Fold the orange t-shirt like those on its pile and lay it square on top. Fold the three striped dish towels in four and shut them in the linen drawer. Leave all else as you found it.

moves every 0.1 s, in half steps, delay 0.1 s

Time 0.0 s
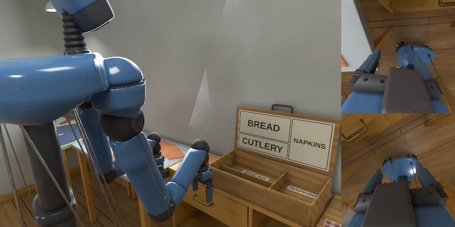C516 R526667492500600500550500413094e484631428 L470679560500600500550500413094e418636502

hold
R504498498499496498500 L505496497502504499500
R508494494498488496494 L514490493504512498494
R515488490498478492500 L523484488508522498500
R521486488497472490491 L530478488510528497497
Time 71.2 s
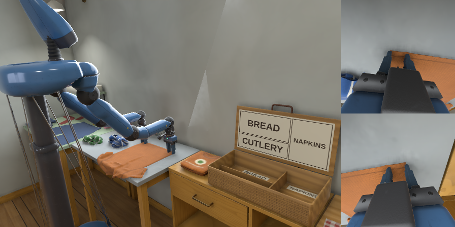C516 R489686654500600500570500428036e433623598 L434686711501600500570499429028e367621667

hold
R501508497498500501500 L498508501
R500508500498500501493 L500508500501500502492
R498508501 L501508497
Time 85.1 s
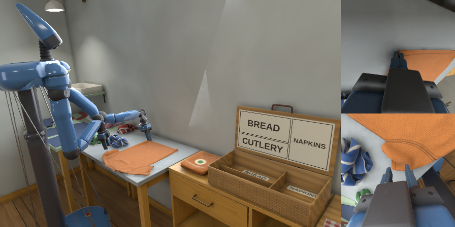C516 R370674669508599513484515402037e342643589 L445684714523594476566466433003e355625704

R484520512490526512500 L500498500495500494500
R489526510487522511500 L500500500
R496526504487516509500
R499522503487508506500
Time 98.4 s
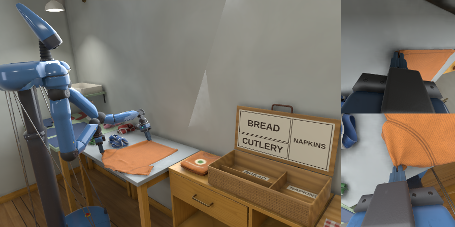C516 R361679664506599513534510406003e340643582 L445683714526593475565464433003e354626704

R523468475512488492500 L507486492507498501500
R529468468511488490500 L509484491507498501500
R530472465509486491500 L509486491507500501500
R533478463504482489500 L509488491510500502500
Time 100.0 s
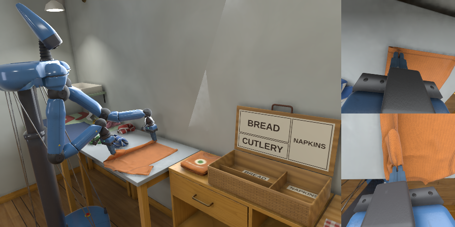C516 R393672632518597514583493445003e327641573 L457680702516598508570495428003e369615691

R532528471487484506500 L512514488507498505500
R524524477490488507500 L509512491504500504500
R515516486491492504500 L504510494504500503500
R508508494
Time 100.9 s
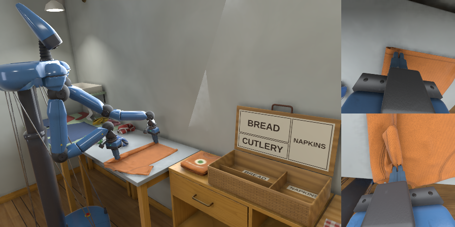C516 R399678626512599507588492454003e329642578 L459683699512599512570500429003e374609689

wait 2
R500500500501500502500
R502500499506500504500 L502500499502500499500
R505502497514502506500
R506504495521506512500 L502500499503500496500
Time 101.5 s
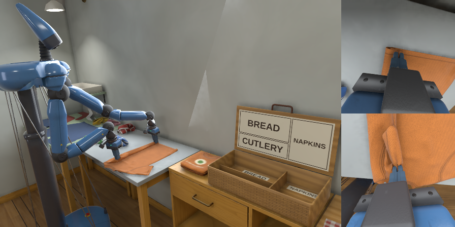C516 R399678626511599509588494453003e329642578 L459683699513598512570500429003e374609689

R508504494528506515500 L502500499
R510502493528506515500 L501500497504500498500
R510502493528508515500 L501500497505500497500
R510504493529508517500 L501500497504500496500
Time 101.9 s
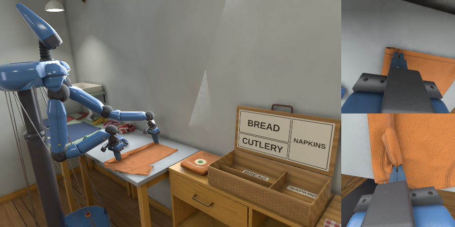C516 R401679625500595530585515450003e328643582 L460683699515598515570500429003e372611688

R510504493529506517500 L502500499
R510504493529506517500 L502500499502500499500
R510504493527506518500 L500500500504500498500
R510504493527506518500 L499500498
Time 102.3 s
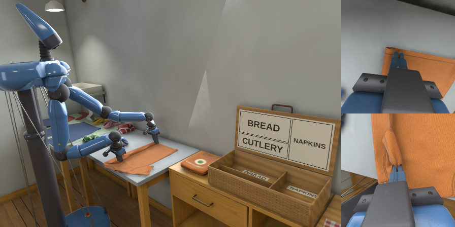C516 R403680623490586551579538451003e332643585 L460683699517597517570500429003e371612688

R510504493527506518500 L499502498502500499500
R506502495521506514500 L502500499501500497500
R504500496515504508500
hold
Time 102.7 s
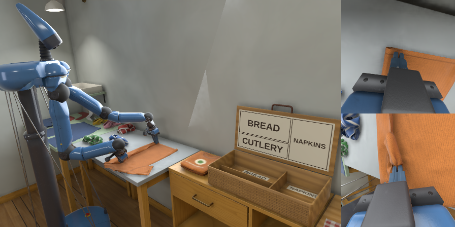C516 R405681622483574565571555456003e336643586 L460683698518597518570500429003e371613687

R500500500501500502500
hold
hold
hold
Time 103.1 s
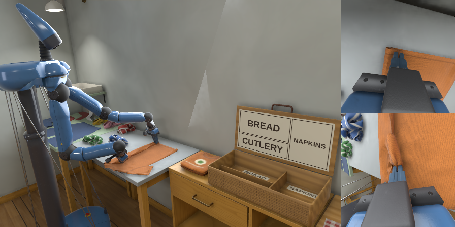C516 R405681622483572567571556457003e336643586 L460683698519597518570499429003e371613687

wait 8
R500500500502500499517 L500500500500500500517
hold
hold
hold
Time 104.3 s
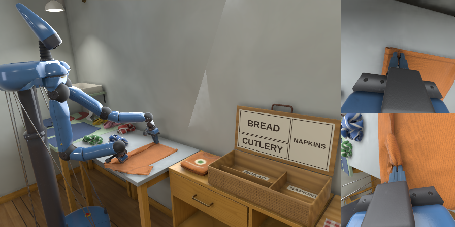C516 R405681622483572567571556458017e336643586 L461683698519597518570499429020e371613687

hold
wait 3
R499498498498500501500
R503500496492500497500 L504500496502500499500
R508502494486498494500 L510500488504500498500
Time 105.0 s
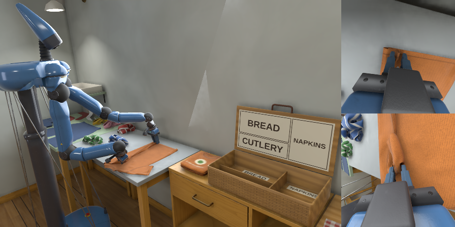C516 R405681622483572567571556457020e336643586 L461683698519597518570500429020e371613687

R517504489479498488500 L515498481504500496500
R524506486472498485500 L521500479506500495500
R527504482470498484500 L522500478505500493500
R530502480471498486500 L521498479503502492500
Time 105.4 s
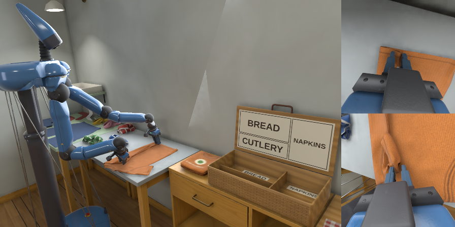C516 R410682619489585552576540450020e337643586 L465683694522595522570500429020e374608684

R536500478471498486500 L520498477498502492500
R539500476471498486500 L519498479496502491500
R539502476471498487500 L517500480496502491500
R541502475471498487504 L515498481496500491504
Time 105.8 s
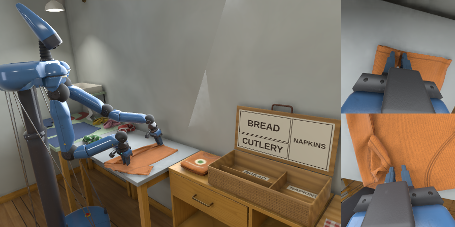C516 R418682614499595531581520444020e342644586 L469683690528594520569495428020e376607682

R539496474475500486500 L514492479495500489500
R532486475482500487509 L513486478495502489508
R525476479489500487500 L507476479495504489500
R521468483495502489512 L505464478493502490504
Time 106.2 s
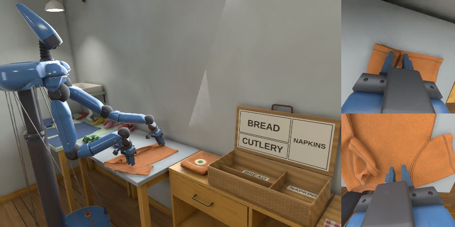C516 R425681609507598516582504443020e345643587 L472682686534592517568488428028e374609681

R518462487497502490500 L499462480494502492500
R515462490497500490500 L499462485495502494500
R512470492496500493500 L500470487496502496500
R506478495 L500478491498500496500
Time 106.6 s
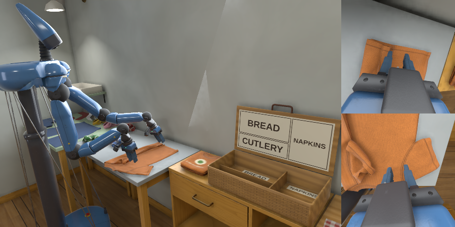C516 R430673606516598513581494442032e347643587 L472673681541590512566479428032e368615681

R501488497499500498500 L500488496
R499496498499500498503
R500500500
hold
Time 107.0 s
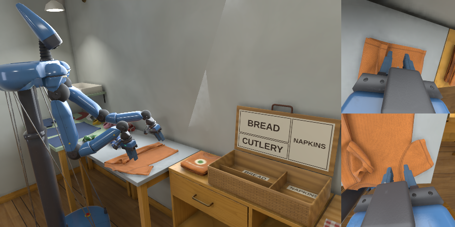C516 R430670605517598512581493442032e347643587 L472671680542590511566478428032e368616681

hold
hold
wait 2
B502498498
B507490492
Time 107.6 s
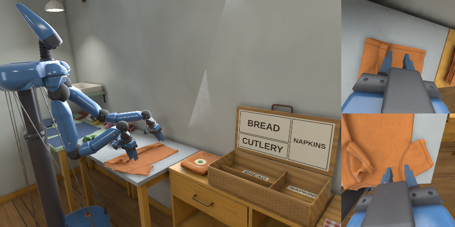C516 R430670605517598512581493442035e347643587 L472671680542590511566478428032e369616680

B515478484
B522468477
B526462472
B526460471
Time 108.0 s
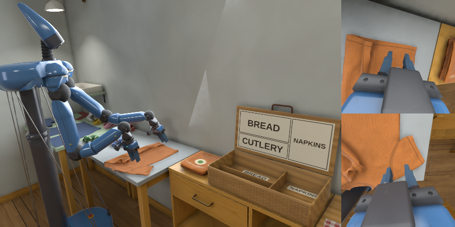C516 R439670591518598510578492437035e357643575 L485670663543590509561478424032e384616667

B524464473
B519472479
B511483486
L493494508
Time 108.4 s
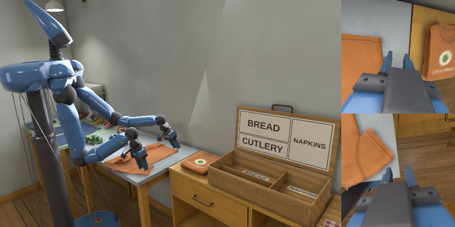C516 R451671569518598510573493432035e366643562 L503671638543590506556479420032e399615652

hold
hold
hold
hold
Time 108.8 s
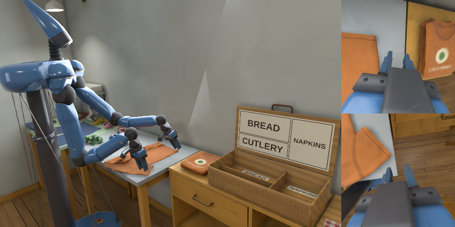C516 R450670569519598509572492432035e366643562 L502670638543590505555478420032e399616652

hold
hold
hold
hold
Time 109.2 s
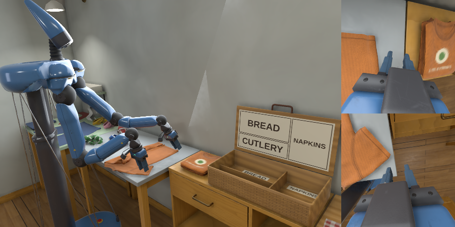C516 R451671569519598509572493431035e366643562 L503671637543590506555479419032e399616652

hold
R500502500 L500502500
R502512499e500512500 L502512499e500512500
R500524500e500524500 L500524500e500524500
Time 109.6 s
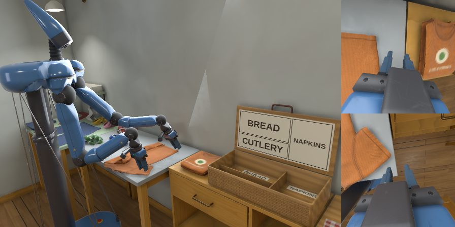C516 R450671569519598509573493432035e366643562 L502671638543590506555478419032e399616652

R500526500e500528500 L500526500e500528500
R500516500e500520500 L500516500e500520500
hold
hold
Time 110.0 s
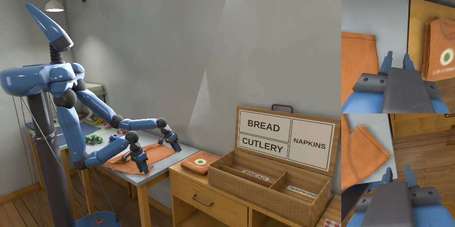C516 R451676569519598509573493432035e366648562 L502676637543590506555478419032e399621652

hold
hold
hold
R501500511498494501500 L496500509501500502500
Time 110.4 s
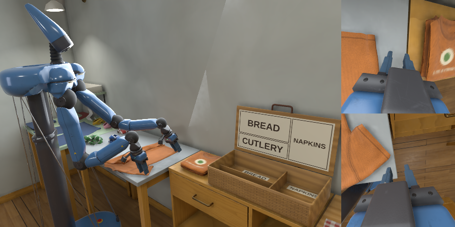C516 R451675569519598509572493432035e366648562 L502676637543590506555478419032e399621652

R503500523496488502497 L492500520503500505500
R504500536495482503500 L489500528504498509500
R506502544496478504500 L488500535506498508500
R507504546494474505500 L487504538507498510500
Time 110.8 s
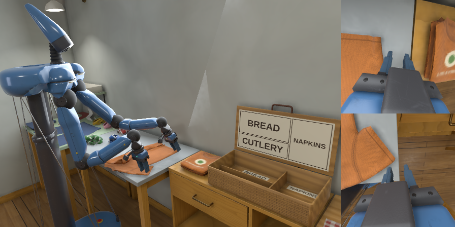C516 R452676576515598508581492442032e369648563 L500676643539592509557484419032e399621654

R506506544494472505500 L487506538506498513500
R505508542494472505500 L491504536506498513500
R505510538494472505500 L492506533508498512500
R503514534492472506500 L493512530508498512500
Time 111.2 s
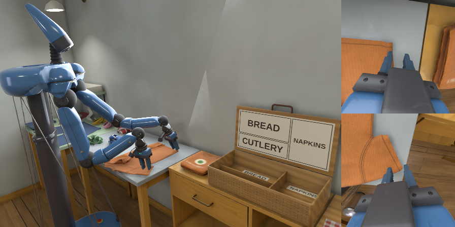C516 R453678586510599505592493461032e374647566 L498677651530594514559493420032e402619656

R501520529493474508500 L495518530505498511500
R503528523496480509500 L500526527502500508500
R502536517496488509500 L500536522501500506500
R500532513496492506500 L501532515500500504500
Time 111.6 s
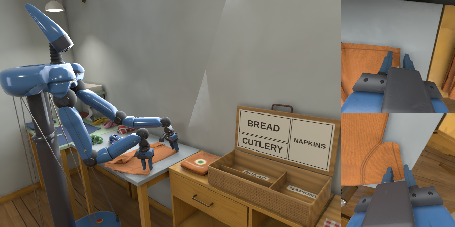C516 R453684591502600501597498476032e378646568 L497683657523596517560500420032e405614658

R499522507498494505500 L500522509
R499510503
L498506501
R500506500
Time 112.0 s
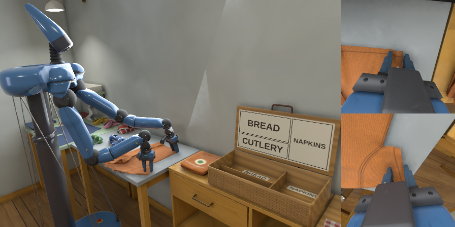C516 R453686592500600500598500479032e379646568 L497685658522596517560500420032e407613658

hold
R500506500500500500493 L500506500500500500493
hold
L499506503500500500492
R500506500
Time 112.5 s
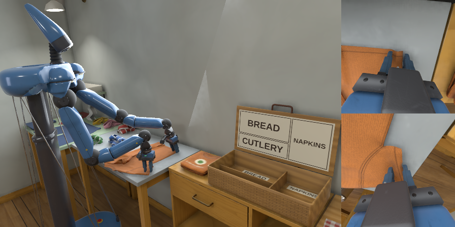C516 R453686592500600500598500479025e379646568 L497685658522596517560500420026e407613658

L500506500
hold
R500506500500500500493 L500506500500500500494
R498506501 L498506501
R496506502500502500494 L497506504498500501494
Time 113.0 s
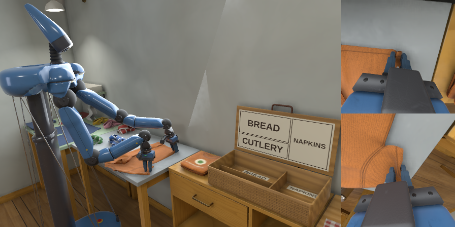C516 R453686592500600500598500479018e379646568 L497685658523596517560500420018e407613658

R494506501 L496506504
R496506500499500498496 L496506504500500500495
R494506501 L496506504
R494506501500500500500 L496506504501500502495
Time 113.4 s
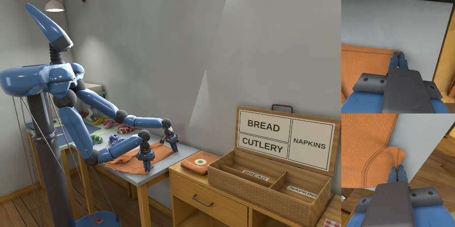C516 R452686592500600500598500479008e378646568 L497685659522596516560500420006e406614659

R492506502501500502495 L496508504
R492506502 L496508504500500500500
R494506501 L494506505
R494506501 L494508505
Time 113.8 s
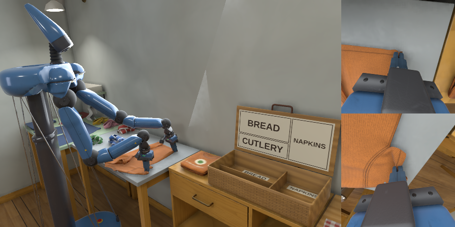C516 R451686592500600500598500479004e377647568 L496685660522596517560500420003e405616659

R494506501 L496508504
hold
hold
hold
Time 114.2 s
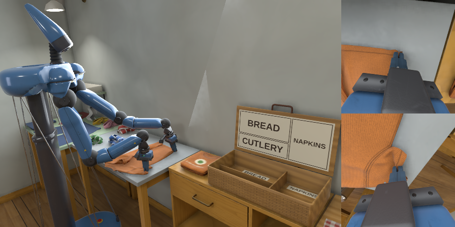C516 R450686593500600500598500479004e377647568 L496685660522596517560500420003e404616659

hold
R498494501500504496500 L498504501500500500500
R495480503503506492500 L498500501499498498500
R493464508506510486500 L496494502497496495500
R488454512507512483500 L496488502496496493500
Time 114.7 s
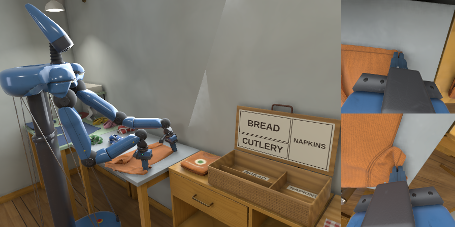C516 R449682594506600502597494475004e373647567 L496685661524596516561498421003e402618660

R482454518509516482500 L495484503493498490500
R476458523510520484500 L494482505488498490500
R473464527509520487500 L491482509487498491500
R470470530508518489500 L490482512487498491500
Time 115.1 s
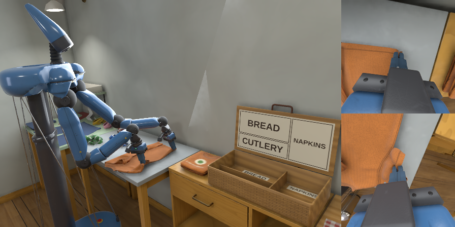C516 R444673598519598507591485461004e366648565 L494681662530595509562488423003e397624662

R467478532508518489500 L488486512487498491500
R465482533508518489500 L488488512487498491500
R465488533509518491500 L486492512484500490500
R463494534507520492500 L485496514480500487500
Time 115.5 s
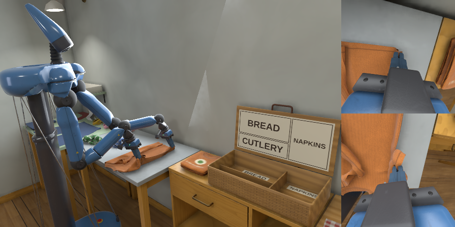C516 R438669605527596509584481449004e361649563 L492678664536593501562477425003e392629665

R464498536505520493500 L487500513480500487500
R463498538504520494500 L487502515479500488500
R463500538504520496500 L486502516476500487500
R464502536504518496500 L485502514476500487500
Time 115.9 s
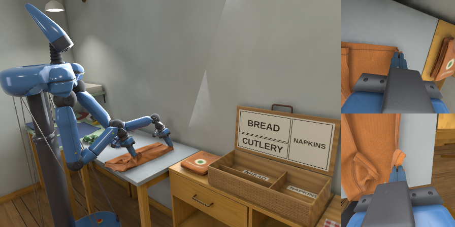C516 R428668614535594508572479434004e357649560 L488678668546588484558457431003e382635671

R464502536503518496500 L485502514479500488500
R464504536499518498500 L487502513479502488500
R466512535497516499500 L487506513479504488500
R468520534496514500500 L488508512479504490500
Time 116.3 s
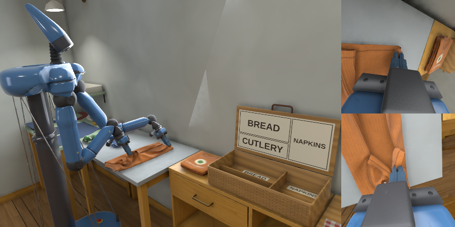C516 R421669621537593503563477426004e357649560 L485679671552580472554443438003e377638674

R469526531496512500500 L490512512480504492500
R472528529496510500500 L490512512482504491500
R478524522496508502500 L491510509485502492500
R485516514498506501500 L494506505491502496500
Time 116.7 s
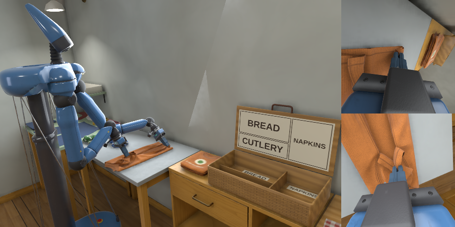C516 R415675628538593497557474422004e359649562 L483682673556572459548431445003e373640677

R492508506500504500500 L496502502496502497500
hold
hold
hold
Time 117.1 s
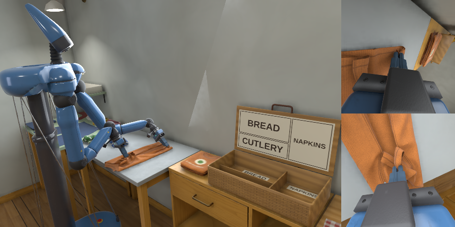C516 R413676629537593495555474420004e360649563 L482682674557570457546429447003e372640677

hold
L500500500
L501500497
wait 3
R499504503
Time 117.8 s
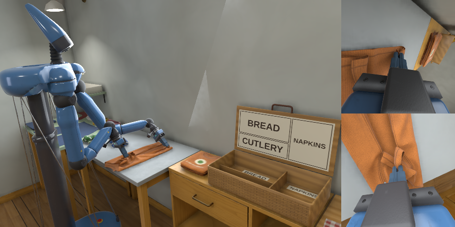C516 R414676629537593495555474421004e360649563 L483682673557570457546429447003e372640677

R496508504501502502500
R492510506 L498500501
R493514508502504504500
R491516509502504504500
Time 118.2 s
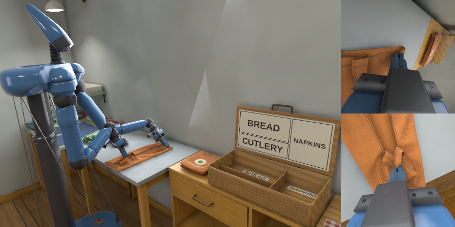C516 R412679630536593495554475419004e360649564 L482682674557570457546429447003e372640677

R491514509502502504500 L500502500
R494510505501502502500
R497508504501502502500
R497504504
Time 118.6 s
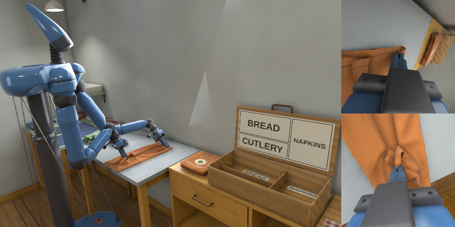C516 R411682632534594496553477418004e360649564 L482683674557570457546429447003e372640677

hold
hold
hold
R500500500500500500512 L500500500498500501513
hold
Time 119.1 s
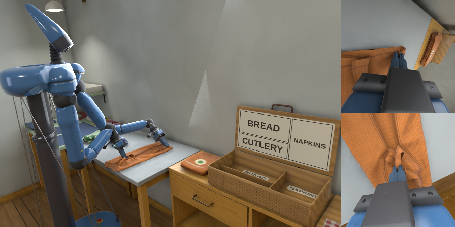C516 R411682632534594496553477418004e360649564 L482683674557570456546429447003e372640677

hold
hold
hold
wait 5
R497492499500500500503 L496492504503500501500
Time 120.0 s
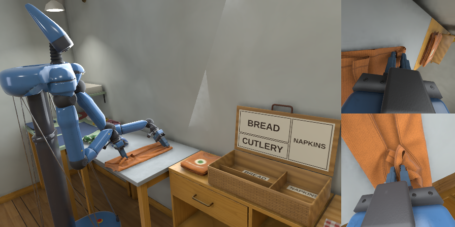C516 R411682632534594496553477418016e360649564 L482683674557569456546429447016e372640678

R494482501500498500500 L489482510505498502500
R490470503503494501505 L481472516509498504505
R490462503504490503500 L473464522514500506500
R498460501503488501508 L469462522520504508508
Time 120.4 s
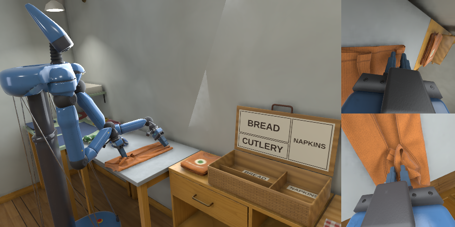C516 R409677632533594498556479420021e360649564 L479678676556573461549433444016e370641677

R509462500504484498500 L468462520526506507500
R519466502504482498503 L467464519530506507503
R528468502504482498500 L466468517531508509500
R537472502504482498503 L466470512530508507503
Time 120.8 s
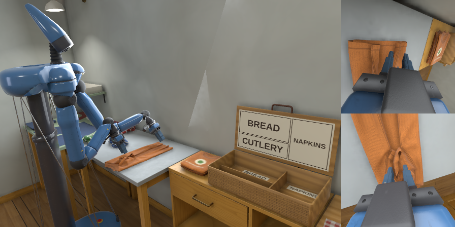C516 R411670632533594504564480426028e360649565 L473670681551582472549446432027e368642676

R547474501503482496500 L465472511530508507500
R554478500503482496500 L464476509530508507503
R556482501504484498500 L467480505528508506500
R551488499504486498504 L473484504523506506500
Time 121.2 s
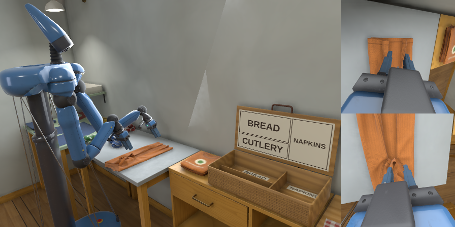C516 R423663633534593512575481436031e364648569 L464664683545589492547469417033e365643673

R538492499503490496500 L481490503515504504500
R522496500 L489496501510502502500
R509498500
R502498499500500500500
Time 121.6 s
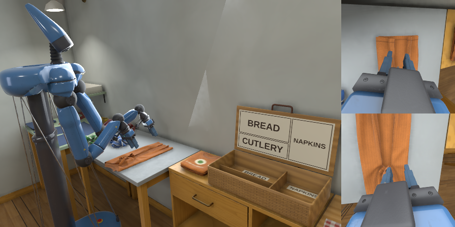C516 R430662633534593516578481440035e366648571 L460662684542591500545479413033e364644672

hold
hold
R498502496497492499503 L494496505503506501500
R498504492496482500506 L486494512509512500503
